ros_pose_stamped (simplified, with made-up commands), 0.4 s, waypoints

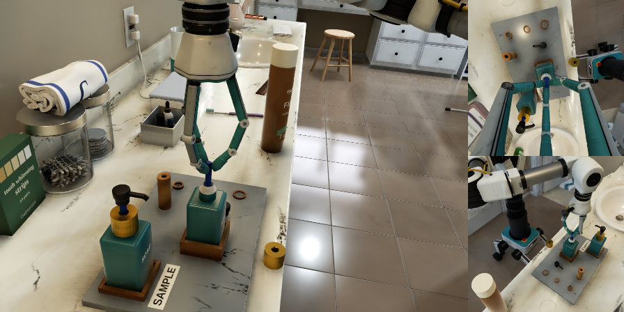R 597 -236 184, -4 1 -100, -71 70 3, 4, tips 0 -7 199, 9 6 199, -7 4 199. Base. Camera 504 241 497, 9 -85 -52, -99 -15 7
pose: {position: {x: 0.5969, y: -0.2358, z: 0.1836}, orientation: {x: 0.384, y: -0.923, z: -0.011, w: 0.017}}
gripper: {position: 0.0043}
thumb: {thumb_x: 0.0000, thumb_y: -0.0067, thumb_z: 0.1986}
index: {index_x: 0.0094, index_y: 0.0061, index_z: 0.1988}
middle: {middle_x: -0.0067, middle_y: 0.0039, middle_z: 0.1990}
base: {forward: 0.0000, left: 0.0000, turn_left: 0.000}

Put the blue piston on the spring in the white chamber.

pose: {position: {x: 0.5969, y: -0.2358, z: 0.1676}, orientation: {x: 0.383, y: -0.923, z: -0.008, w: 0.012}}
gripper: {position: 0.0000}
thumb: {thumb_x: 0.0000, thumb_y: 0.0041, thumb_z: 0.1948}
index: {index_x: -0.0065, index_y: -0.0021, index_z: 0.1920}
middle: {middle_x: 0.0082, middle_y: -0.0040, middle_z: 0.1922}
base: {forward: 0.0000, left: 0.0005, turn_left: 0.000}
